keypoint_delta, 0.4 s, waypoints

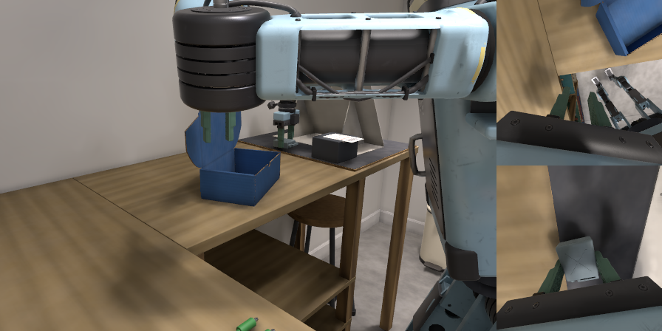R 142 326 1343, -1 100 1, 61 0 79, 55. L -58 153 691, -2 100 0, 93 2 37, 34. Base. Camera 359, 0 30 96, 100 0 0

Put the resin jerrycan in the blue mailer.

R458424368504499512476500494 L500499500 B500500500
